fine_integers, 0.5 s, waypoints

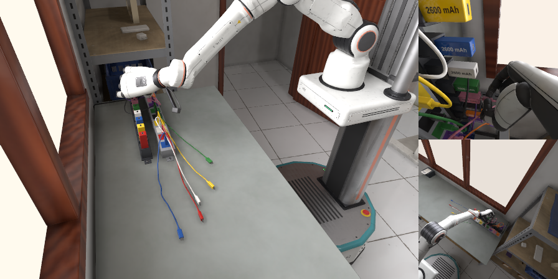R 860 -220 118, 9 -82 -57, 99 2 13, 0, tips 25 53 154, 27 77 157, 9 64 88, -14 61 79, -31 59 72. Base. Camera 882 820 651, -25 -76 -61, -95 31 0
85964,-22029,11812,16414,15717,-7233,0,2470,5333,15417,2652,7702,15704,912,6421,8839,-1425,6112,7887,-3139,5946,7154,0,0,0

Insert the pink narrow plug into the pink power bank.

85793,-22198,11350,16129,15207,-7202,0,2760,7044,14519,2921,6006,14704,914,6420,8852,-1437,6090,7858,-3145,5947,7102,-2,-2,1
